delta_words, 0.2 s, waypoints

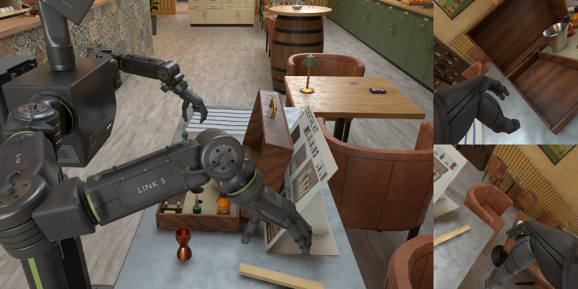R 96 438 494, 0 100 0, 100 0 -8, 81, tips 13 -10 103, 18 89 104, 3 90 105, -11 90 102, -24 88 86. L -93 544 1289, -1 100 -9, -98 0 18, 48, tips 12 -9 104, 20 -69 105, 5 -70 105, -8 -33 56, -18 -33 50. Base. Camera 694, 0 45 89, 100 1 0

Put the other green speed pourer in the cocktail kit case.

R right 0 tipaway 0 L left 29 down 22 away 66 tipaway 3 ccw 3 tipright 1 open 1t500500500i500500500r500500500l500500500 B500500500
